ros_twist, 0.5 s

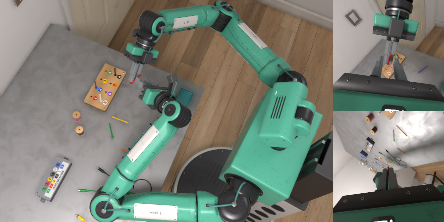R 583 18 246, -8 73 -68, -58 -59 -57, 4. L 538 29 289, 82 -39 -43, -58 -58 -57, 27. Camera 264 551 1457, 12 -37 -92, -87 -49 8

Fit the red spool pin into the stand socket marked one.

right_twist: {linear: {x: 0.000, y: 0.001, z: 0.001}, angular: {x: 0.00, y: 0.00, z: 0.00}}
right_gripper: {position: 0.000}
left_twist: {linear: {x: 0.039, y: -0.030, z: -0.023}, angular: {x: 0.00, y: 0.00, z: 0.00}}
left_gripper: {position: 0.017}
